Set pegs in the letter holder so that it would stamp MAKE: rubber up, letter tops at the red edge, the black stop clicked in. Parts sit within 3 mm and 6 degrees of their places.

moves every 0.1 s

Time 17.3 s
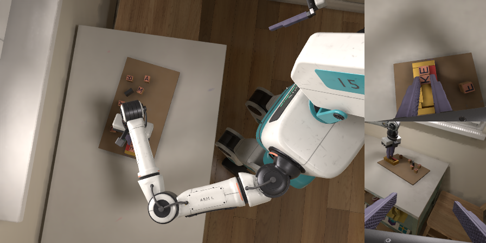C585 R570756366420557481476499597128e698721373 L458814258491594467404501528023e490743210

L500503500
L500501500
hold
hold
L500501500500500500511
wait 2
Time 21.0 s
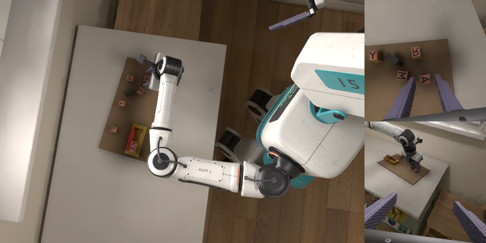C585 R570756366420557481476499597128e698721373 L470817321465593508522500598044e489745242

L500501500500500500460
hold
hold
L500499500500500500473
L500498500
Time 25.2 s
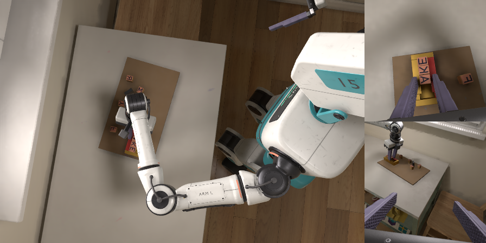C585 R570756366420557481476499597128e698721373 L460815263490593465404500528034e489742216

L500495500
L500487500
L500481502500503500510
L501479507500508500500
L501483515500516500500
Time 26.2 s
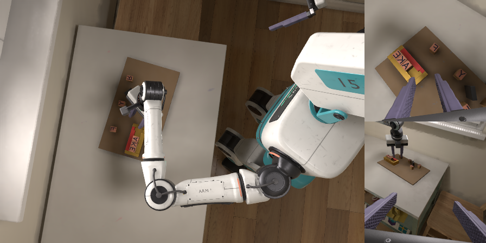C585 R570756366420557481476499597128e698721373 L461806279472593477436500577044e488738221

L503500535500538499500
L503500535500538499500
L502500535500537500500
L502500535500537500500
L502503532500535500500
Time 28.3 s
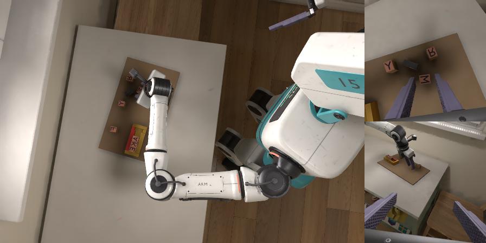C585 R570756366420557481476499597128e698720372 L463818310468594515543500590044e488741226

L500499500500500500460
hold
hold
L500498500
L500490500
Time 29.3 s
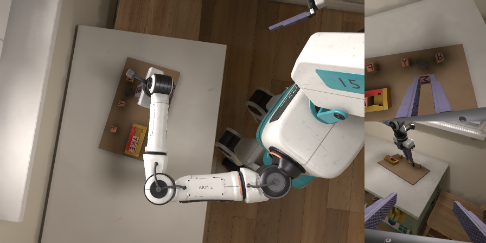C585 R570756366420557481476499597128e698720372 L463803304465593508523500597023e487736224

L498496471500464500500
L499498468500461500500
L499500467499459500500
L498501467499459500500
L498501467500460499500
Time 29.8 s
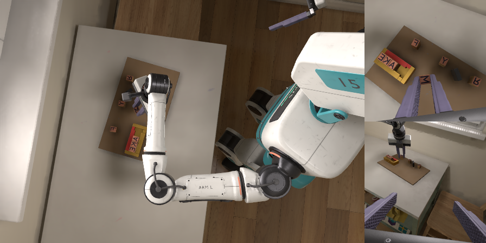C585 R570756366420557481476499597128e698720372 L462803289468593484456500590023e487736224

L499500466500460500500
L499500467500460500500
L498501469500462500500
L498504474500469500500
L499507481499477500500
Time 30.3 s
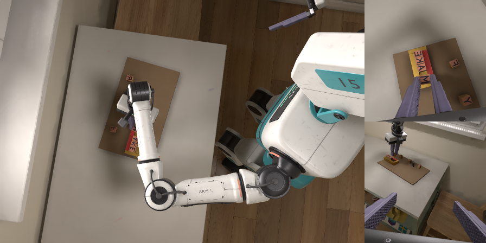C585 R570756366420557481476499597128e698720372 L462803271486594468408500539023e488738220

L500508490499487500500
L500506497
L499503499500499501500
hold
L500501500
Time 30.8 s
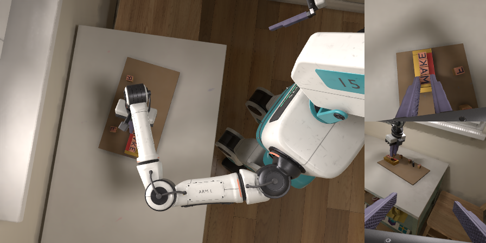C585 R570756366420557481476499597128e698720372 L461806269490593465404500527023e488739220

hold
hold
L501503500500501499500
L501508499
L500511499
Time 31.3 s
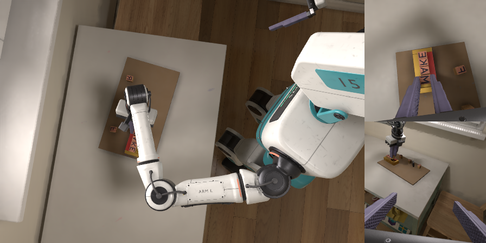C585 R570756366420557481476499597128e698720372 L462808268491593465404501528023e488740220

L500512499501500500500
L500512499
L499512498e500501500
L499510499
L500507500
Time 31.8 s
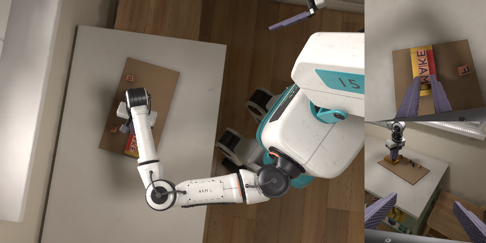C585 R570756366420557481476499597128e698720372 L461814268491594466404501528023e488741219

L501504500
L500501500
hold
hold
L500501500500500500511
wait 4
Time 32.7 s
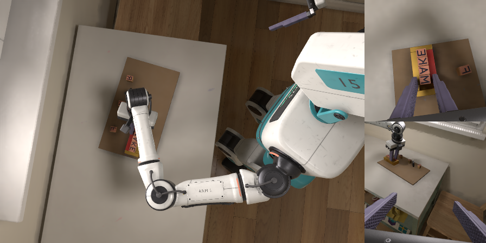C585 R570756366420557481476499597128e698720372 L461815268490594466404500528034e488742219

hold
L500495500
L500486500
L499480504501498503516
L497479511503494508500
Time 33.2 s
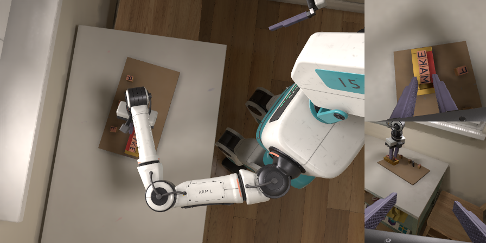C585 R570756366420557481476499597128e698720372 L461810268489594467404498527034e488740219

L494484522508489514500
L492493532515484519500
L491499539522480520500
L490501542528478516500
L489500543531478508500
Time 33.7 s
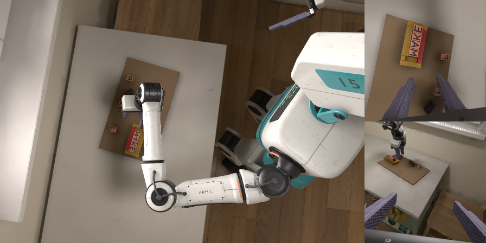C585 R570756366420557481476499597128e698720372 L458806284469594486406468495050e488741218

L489500544533478500500
L490502542531479493500
L491506536526482487500
L493508528519487487500
L496508516511492492500
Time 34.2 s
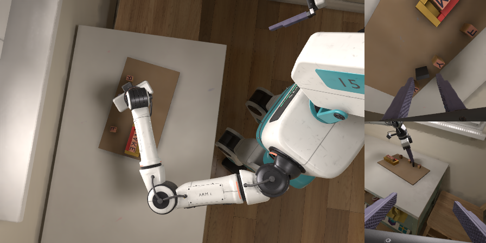C585 R570756366420557481476499597128e698720372 L452808307476593527417495445050e490747217

L498506507505496496500
L499503502
hold
hold
hold
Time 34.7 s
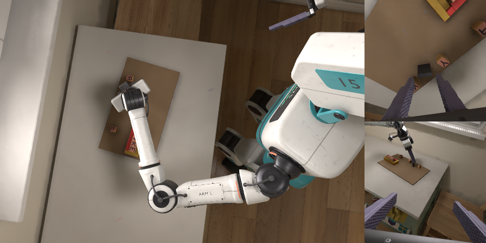C585 R570756366420557481476499597128e698720372 L451809309479593530419500442050e490748218

L500504500
L501509500
L501513499
L500513500
L500511500
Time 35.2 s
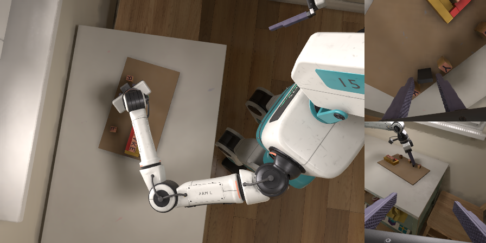C585 R570756366420557481476499597128e698720372 L452814309479593530419500442050e490750218

L500508500500500500460
L499504500500500500460
L499501500500500500460
hold
L500499500500500500461
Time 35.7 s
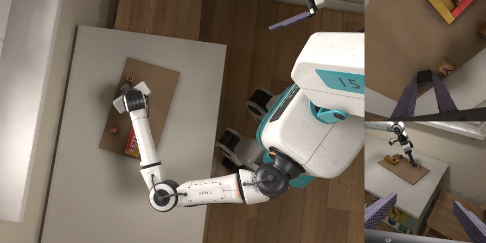C585 R570756366420557481476499597128e698720372 L452817309479593530419500442033e490751218

hold
L500498500
L500490500
L500480499
L501471496500503500500
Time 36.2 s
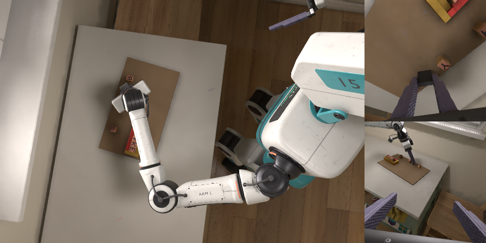C585 R570756366420557481476499597128e698720372 L451812308479593530419500442033e490749217

L504469491500507500500
L507477479499515500500
L510487468499524500500
L513494460500530499500
L515499455500533499500
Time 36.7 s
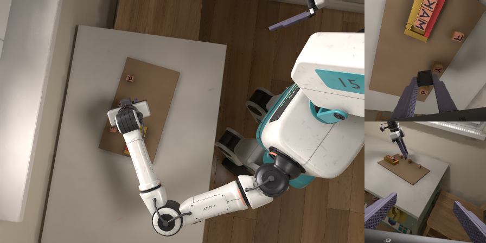C585 R570756366420557481476499597128e698720372 L457801292492593536402499479033e493744203

L515501454500533499500
L514502456500532499500
L511505464499526499500
L508508474499519499500
L505508486499511500500
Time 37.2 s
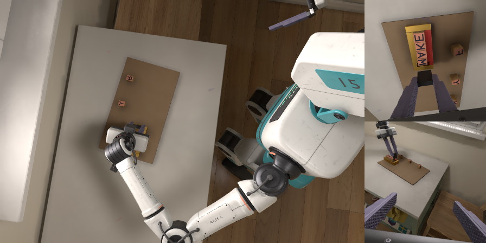C585 R570756366420557481476499597128e698720372 L463803273510593535404500527033e499742189

L501507495500504500500
hold
L500502500
hold
hold
L500502500
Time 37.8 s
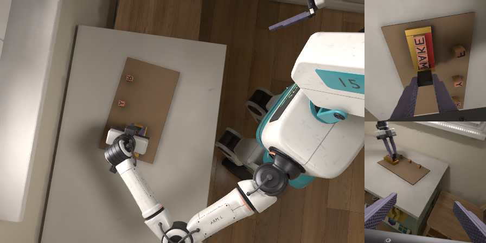C585 R570756366420557481476499597128e698720372 L463805272510593535404500528033e500742188

L499506500
L499510499
L500512499
L500511499
L500510500
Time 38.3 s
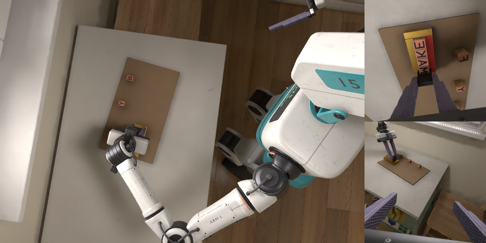C585 R570756366420557481476499597128e698720372 L463810272510593535404500528033e500743188

L500510500
L500512500e499499501
hold
hold
L500503500
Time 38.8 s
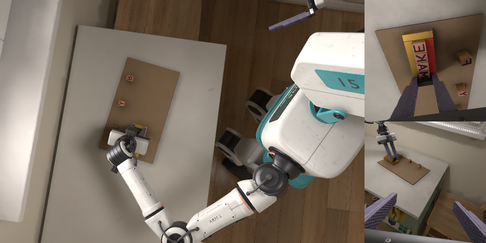C585 R570756366420557481476499597128e698720372 L462813272510593535404500528033e500743188

hold
L500501500
L500504500
L500507500
L500509500
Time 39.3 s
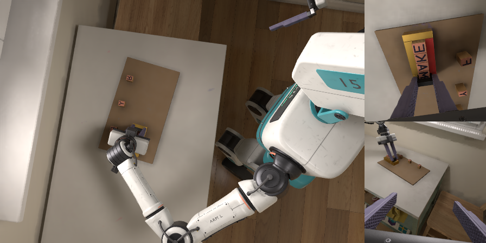C585 R570756366420557481476499597128e698720373 L463813272510593535404500528033e500743189

L500511500
L500512500
L500511500
L500507500
L500503500
L500500500
L500497500
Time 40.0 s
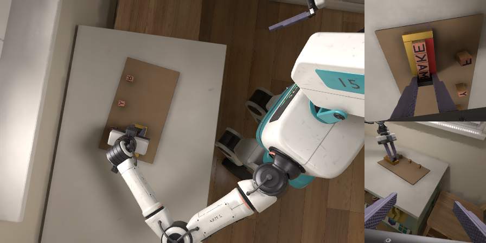C585 R570756366420557481476499597128e698720372 L463813272510593535404500528033e500743188

hold
hold
hold
L500498500500500500517
L500500500
hold
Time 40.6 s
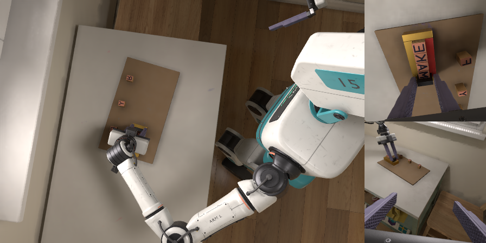C585 R570756366420557481476499597128e698720373 L462813272510593535404500528049e500743188

L500499500
L500492500
L501483499500500500510
L503473498
L507467497500501500520
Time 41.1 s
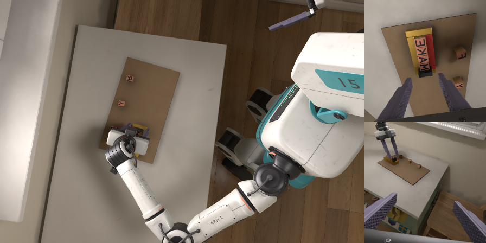C585 R570756366420557481476499597128e698720373 L463804272510593535404500528070e500741187

L517463494
L527462490
L532466488
L532474487
L525483490
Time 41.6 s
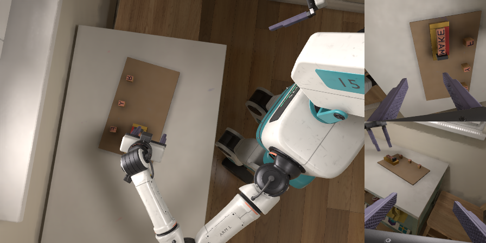C585 R570756366420557481476499597128e698720373 L478786266510593535404499529080e507735178

L516490494
L508496498500500499500
hold
L501500500
hold
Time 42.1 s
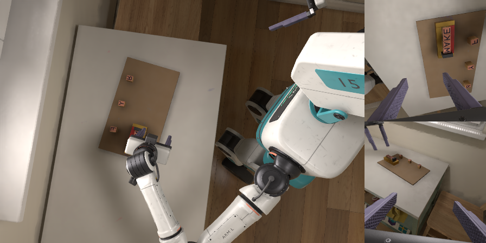C585 R570756366420557481476499597128e698720373 L481785265510593535404500528080e509733176

L500500500
hold
hold
hold
hold
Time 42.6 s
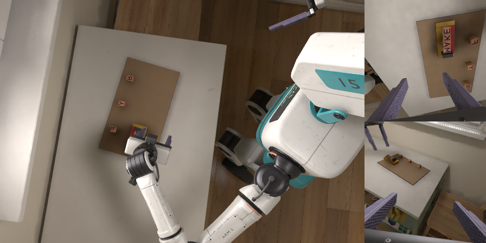C585 R570756366420557481476499597128e698720373 L481785265510593535404500528080e509733176

done
